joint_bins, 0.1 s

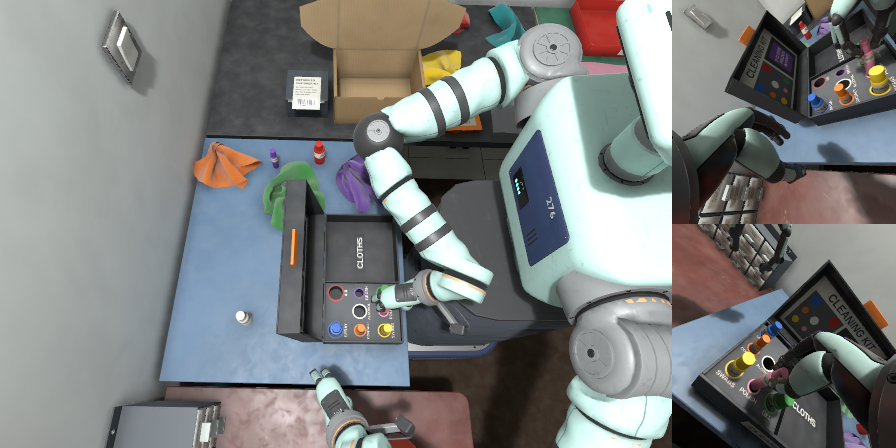R joints 87 1 -91 108 87 -130 172, 304 128 99, 5 1 -100, 100 0 5, 7, tips 13 28 104, 18 49 105, 3 47 104. L joints 16 58 -5 116 104 -87 1, 422 289 131, 1 0 -100, -57 82 -1, 40, tips 13 -13 105, 18 -66 106, 3 -66 105. Torso joints 267. Base. Camera 429 262 870, -2 -39 -92, -100 1 2

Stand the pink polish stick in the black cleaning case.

128 128 128 128 128 128 128 0 128 128 128 128 128 128 128 128 128 128 128 128 128 128 128 128 129 128 128 128 128 128 128 128 128 128 128 128 128 128
